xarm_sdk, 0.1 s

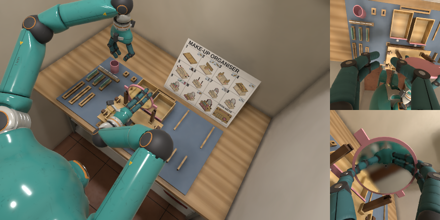R 519 120 228, 96 28 -2, 15 -45 88, 123, tips 0 -72 146, 12 69 147, -12 69 147. L 539 283 322, 0 -1 -100, 32 -95 1, 22, tips 0 20 145, 12 -19 147, -12 -19 146. Base. Camera 136 -274 1020, 46 30 -84, 74 -64 17
right.set_servo_cartesian([518.5, 120.5, 228.0, 91.0, -28.2, 105.9])
right.set_gripper_position(831)
right.move_thumb(0.0, -71.7, 146.3)
right.move_index(11.5, 68.6, 147.1)
right.move_middle(-11.5, 68.6, 147.1)
left.set_servo_cartesian([539.1, 283.1, 322.4, 179.6, 0.4, 18.5])
left.set_gripper_position(148)
left.move_thumb(0.0, 20.1, 145.1)
left.move_index(11.5, -19.2, 146.9)
left.move_middle(-11.5, -18.5, 146.3)
base.move(0.0, 0.0, 0.0)

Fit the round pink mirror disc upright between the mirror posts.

right.set_servo_cartesian([519.2, 119.2, 222.9, 91.1, -27.1, 105.8])
right.set_gripper_position(730)
right.move_thumb(0.0, -33.8, 151.1)
right.move_index(11.5, 40.3, 151.9)
right.move_middle(-11.5, 39.0, 151.1)
left.set_servo_cartesian([539.1, 282.8, 322.1, 179.6, 0.4, 18.5])
left.set_gripper_position(151)
left.move_thumb(0.0, 19.8, 145.1)
left.move_index(11.5, -19.6, 146.8)
left.move_middle(-11.5, -17.8, 146.3)
base.move(0.0, 0.1, 0.0)
